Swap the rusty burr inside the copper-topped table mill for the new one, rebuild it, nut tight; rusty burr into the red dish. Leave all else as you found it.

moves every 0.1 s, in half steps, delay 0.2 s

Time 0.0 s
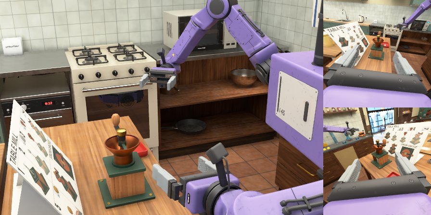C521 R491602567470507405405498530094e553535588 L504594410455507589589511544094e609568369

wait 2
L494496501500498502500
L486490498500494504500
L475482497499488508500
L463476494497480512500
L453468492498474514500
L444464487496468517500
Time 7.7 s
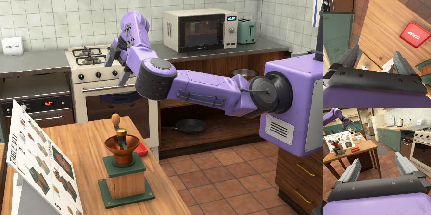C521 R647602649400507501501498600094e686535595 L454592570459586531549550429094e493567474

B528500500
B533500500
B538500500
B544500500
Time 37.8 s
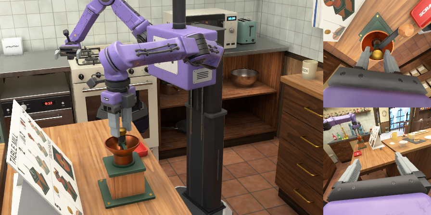C521 R382602691506507400400498494094e433535734 L467613491500600500568500573039e525565552

hold
L500500502500502500461
hold
L500500500
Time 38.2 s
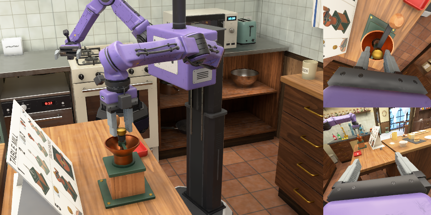C521 R382602691506507400400498494094e433535734 L467613491500600500584500555036e525565552

hold
L500500500500474500500
L500500500500430500500
L500500500500390500500
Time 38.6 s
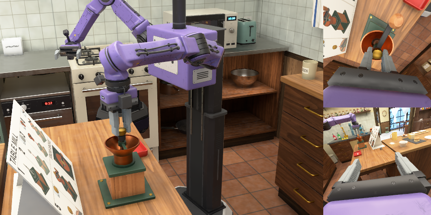C521 R382602691506507400400498494094e433535734 L467613491500600500583500555028e525565552

L500500500500366500500
L500500500500358500500
L500500500500354500500
L500500500500354500500
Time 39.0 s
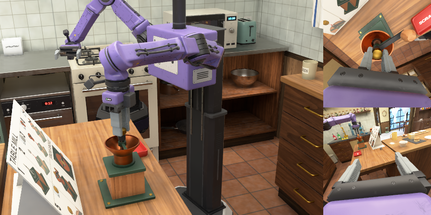C521 R382602691506507400400498494094e433535734 L467613491500600500538500593028e525565552

L500500500500354500500
L500500500500354500500
L500500500500354500500
L500500500500354500500
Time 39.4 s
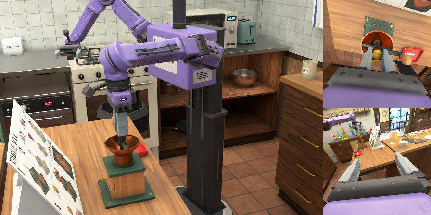C521 R382602691506507400400498494094e433535734 L467613491500600500457500590028e525566552

L500500500500354500500
L500500500500352500500
L500500500500352500500
L500500500500354500500
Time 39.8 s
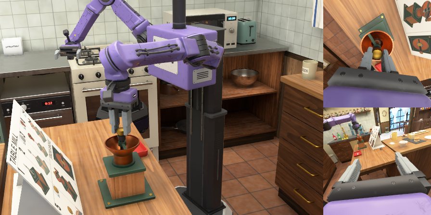C521 R382602691506507400400498494094e433535734 L467613491500600500402500518028e525566551

L500500500500354500500
L500500500500354500500
L498500500500354500500
L498500500500354500500
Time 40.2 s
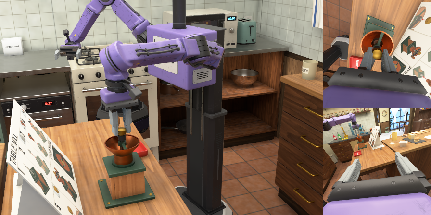C521 R382602691506507400400498494094e433535734 L467612491500600500415500447028e525566551

L498500500500354500500
L498500500500354500500
L500500500500354500500
L500500500500352500500
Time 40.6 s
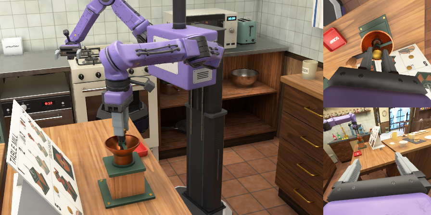C521 R382602691506507400400498494094e433535734 L467612491500600500492500400028e525567551

L500500500500352500500
L500500500500378500500
L500500500500424500500
hold
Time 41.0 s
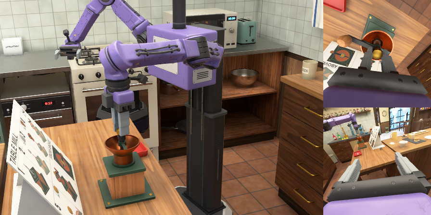C521 R382602691506507400400498494094e433535734 L467612491500600500561500421028e525567551

hold
hold
hold
L498500500500498500512
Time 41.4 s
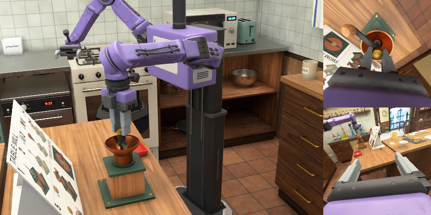C521 R382602691506507400400498494094e433535734 L467612491500600500578500437028e525567551

hold
hold
L500500500
L502500500500508502500
L502500500500548502500
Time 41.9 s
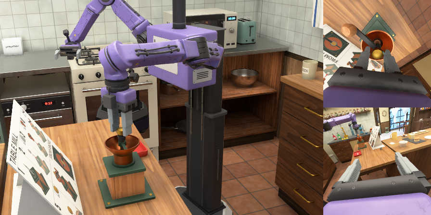C521 R382602691506507400400498494094e433535734 L467612491500600500578500438040e525567551

L500500500500592500500
L500500500500626500500
L500500500500640500500
L500498500500644500500
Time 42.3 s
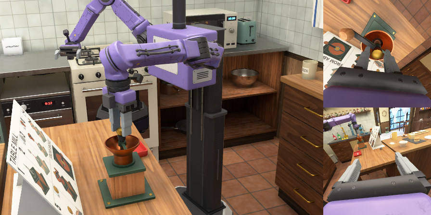C521 R382602691506507400400498494094e433535734 L467613491500600500563500422040e526567551

L500498500500646500500
L500498500500646500500
L500500500498646500500
L500500500498646500500
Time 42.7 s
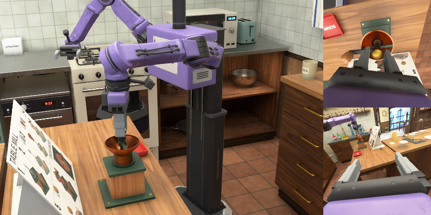C521 R382602691506507400400498494094e433535734 L467612491500600500487500401040e525567551

L500500500500646500500
L500500500500646500500
L500500500500646500500
L500500500500646500500
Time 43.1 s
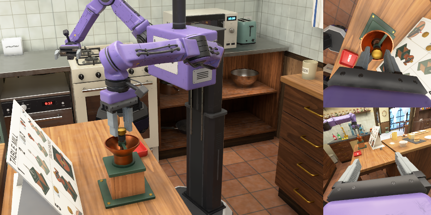C521 R382602691506507400400498494094e433535734 L467612491500600500418500443040e525566551

L500500500500646500500
L500498500500646500500
L500500500500646500500
L500500500500646500500
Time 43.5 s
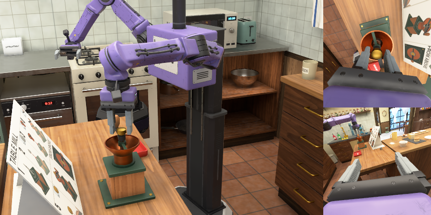C521 R382602691506507400400498494094e433535734 L467613491500600500403500523040e525566552

L500500500500646500500
L500500500500646500500
L500500500500648500500
L500500500500648500500
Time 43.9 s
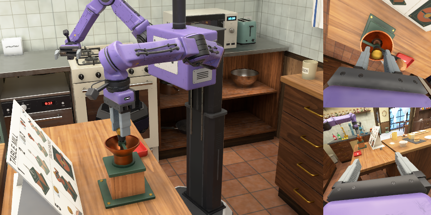C521 R382602691506507400400498494094e433535734 L467613491500600500452500588040e525566552

L502498500500646502500
L502498500500646500500
L502500500500646500500
L500500500500646500500
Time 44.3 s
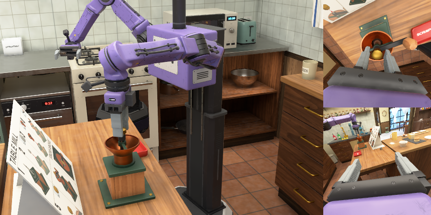C521 R382602691506507400400498494094e433535734 L467613491500600500534500594040e525565552

L500500500500638500500
L500500500500600500500
hold
hold
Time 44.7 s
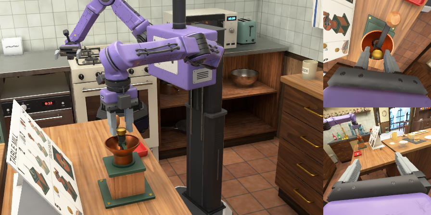C521 R382602691506507400400498494094e433535734 L467613491500600500592500539040e525565552

L500500502500506500461
hold
hold
hold
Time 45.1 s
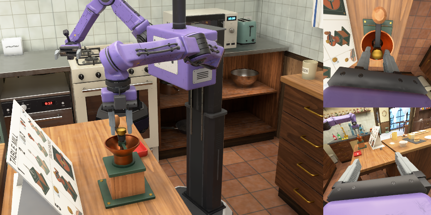C521 R382602691506507400400498494094e433535734 L467613491500600500599500516028e525565552

L500498500500492500500
L500498500500452500500
L500498500500408500500
L500498500500374500500
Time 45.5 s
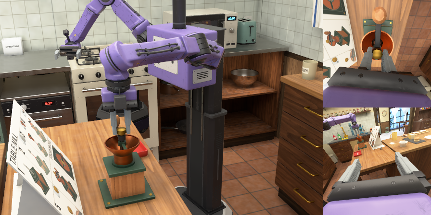C521 R382602691506507400400498494094e433535734 L467613491500600500598500518028e525565552

L500498500500360500500
L498498500500356500500
L498496500500354500500
L498496500500354500500
